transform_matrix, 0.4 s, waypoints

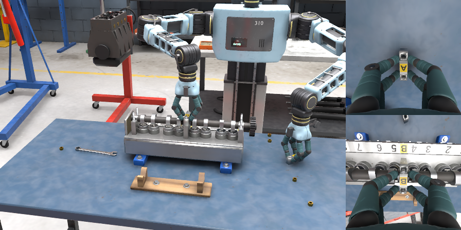R 536 -200 971, 1 0 -100, -5 100 0, 19, tips 19 -17 131, 19 18 130, -19 16 131, -19 -18 131. L 506 190 825, 0 -1 -100, 81 59 -1, 11, tips 19 14 131, 19 -13 131, -19 -13 131, -19 14 131. Base. Camera 1728 -16 1516, -89 -18 -41, -19 98 -1
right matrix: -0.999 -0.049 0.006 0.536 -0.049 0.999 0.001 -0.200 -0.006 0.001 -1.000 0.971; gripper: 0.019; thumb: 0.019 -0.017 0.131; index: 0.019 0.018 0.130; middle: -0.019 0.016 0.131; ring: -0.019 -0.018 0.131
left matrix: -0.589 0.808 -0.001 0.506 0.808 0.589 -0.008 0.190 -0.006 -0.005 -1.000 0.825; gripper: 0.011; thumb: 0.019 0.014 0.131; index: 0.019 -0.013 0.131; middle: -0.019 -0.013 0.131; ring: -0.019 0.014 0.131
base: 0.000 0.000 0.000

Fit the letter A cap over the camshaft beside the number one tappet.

right matrix: -0.999 -0.040 0.005 0.536 -0.040 0.999 0.001 -0.201 -0.005 0.001 -1.000 0.979; gripper: 0.021; thumb: 0.019 -0.019 0.131; index: 0.019 0.019 0.131; middle: -0.019 0.019 0.131; ring: -0.019 -0.019 0.131
left matrix: -0.589 0.808 0.000 0.506 0.808 0.589 -0.008 0.190 -0.006 -0.005 -1.000 0.833; gripper: 0.000; thumb: 0.019 0.001 0.125; index: 0.019 0.008 0.121; middle: -0.019 0.007 0.121; ring: -0.019 -0.005 0.122
